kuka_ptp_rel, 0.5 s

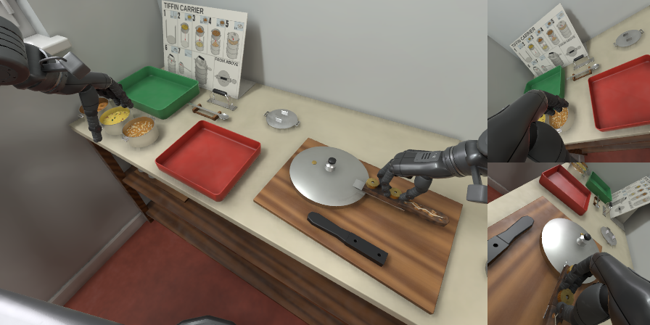R joints 114 72 -108 73 129 -72 -70, 512 -448 871, 1 -1 -100, 43 90 -1, 17, tips 15 29 124, 24 59 126, 6 62 125, -10 42 56, -22 41 51. L joints 119 52 -74 118 81 -97 64, 466 192 1051, 0 0 -100, -100 0 0, 96, tips 15 12 123, 21 -106 124, 4 -106 125, -13 -107 122, -28 -104 102. Torso joints 182. Base. Camera 118 -206 1368, 64 20 -75, 23 -97 -7

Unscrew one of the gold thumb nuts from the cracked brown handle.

R: PTP_REL {A1 -6.03, A2 -18.08, A3 1.57, A4 -26.01, A5 -0.29, A6 -30.69, A7 -44.20}
R: GRIP(2.2)
L: PTP_REL {A1 -0.55, A2 0.16, A3 -0.31, A4 0.33, A5 -0.37, A6 0.41, A7 0.19}
SET_torso({t1 3.4})
